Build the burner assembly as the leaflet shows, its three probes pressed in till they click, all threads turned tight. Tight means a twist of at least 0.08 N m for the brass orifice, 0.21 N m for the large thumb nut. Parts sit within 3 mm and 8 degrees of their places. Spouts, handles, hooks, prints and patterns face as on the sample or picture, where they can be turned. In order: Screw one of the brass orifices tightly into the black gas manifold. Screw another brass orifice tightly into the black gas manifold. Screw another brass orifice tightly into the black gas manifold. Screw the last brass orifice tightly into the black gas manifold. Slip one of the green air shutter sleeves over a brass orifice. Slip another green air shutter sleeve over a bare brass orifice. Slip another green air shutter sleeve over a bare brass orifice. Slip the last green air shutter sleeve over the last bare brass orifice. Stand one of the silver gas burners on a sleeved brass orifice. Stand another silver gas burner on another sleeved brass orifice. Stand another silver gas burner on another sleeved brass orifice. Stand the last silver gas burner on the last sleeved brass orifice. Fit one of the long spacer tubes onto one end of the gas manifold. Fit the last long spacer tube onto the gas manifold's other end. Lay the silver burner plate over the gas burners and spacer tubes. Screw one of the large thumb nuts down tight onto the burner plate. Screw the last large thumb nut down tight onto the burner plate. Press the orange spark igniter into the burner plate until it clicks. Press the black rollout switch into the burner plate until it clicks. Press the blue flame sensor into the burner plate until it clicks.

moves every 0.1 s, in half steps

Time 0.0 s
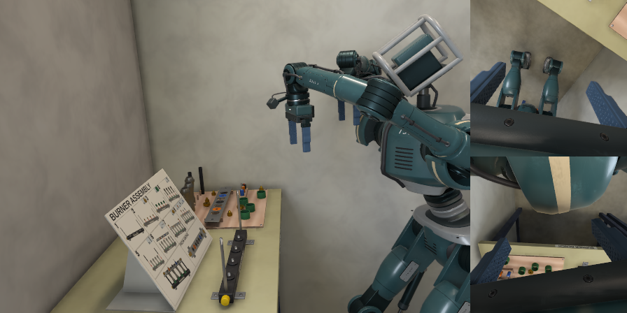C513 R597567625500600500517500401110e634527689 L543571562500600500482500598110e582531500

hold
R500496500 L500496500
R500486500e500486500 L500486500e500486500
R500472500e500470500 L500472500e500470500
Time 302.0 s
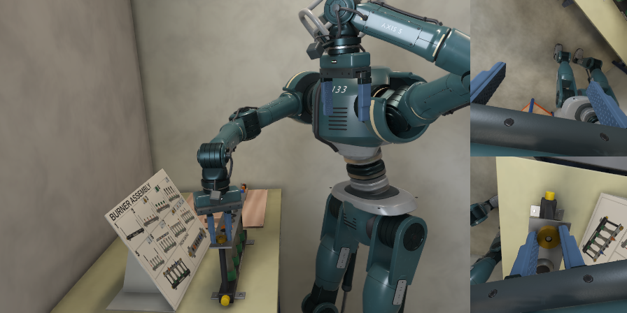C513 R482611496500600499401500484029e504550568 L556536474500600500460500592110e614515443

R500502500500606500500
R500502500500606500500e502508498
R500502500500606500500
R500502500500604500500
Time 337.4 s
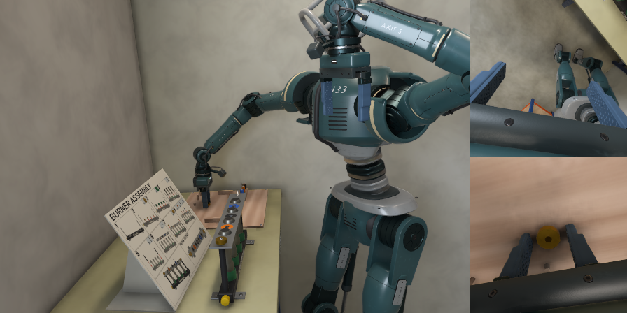C513 R458650673499600500488499401045e517550686 L556536474500600500460500592110e614515443

R500500498500500500460
R500500500500500500460
hold
hold
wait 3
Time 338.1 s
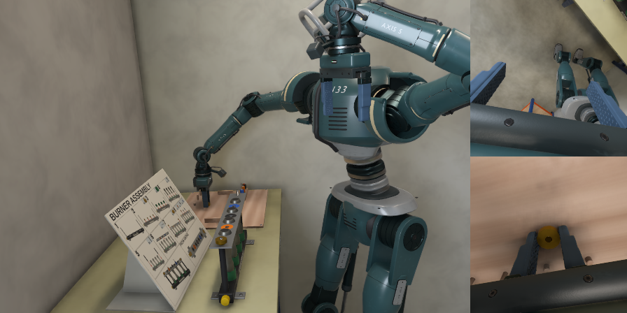C513 R459650673499600499488499401029e517550686 L556536474500600500460500592110e614515443

R500484498
R504466493500496500500
R513452468500486500500
R525448442500476498500
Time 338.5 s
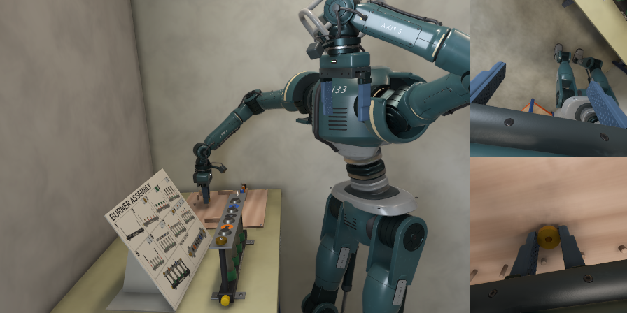C513 R460644670499600499492499400029e519547688 L556536474500600500460500592110e614515443

R531448423500468500500
R535450413500464500500
R538452410500464498500
R538452410500462498500
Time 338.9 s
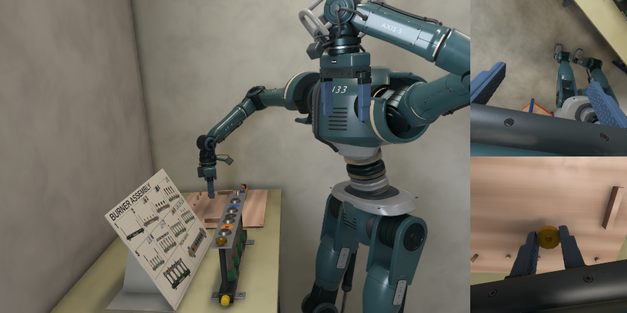C513 R467633652499600500517500401029e522544690 L556536474500600500460500592110e614515443

R538452410498462500500
R536452410498462500500
R536452410500462498500
R538452410500462498500e469506483
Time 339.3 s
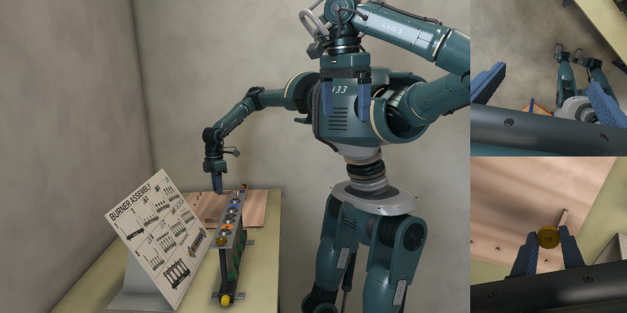C513 R475623632500600500544500410029e519545688 L556536474500600500460500592110e614515443

R536450410500464500500e462504475
R536450408500464500500e457504472
R538452408498462498500
R538452408498462498500
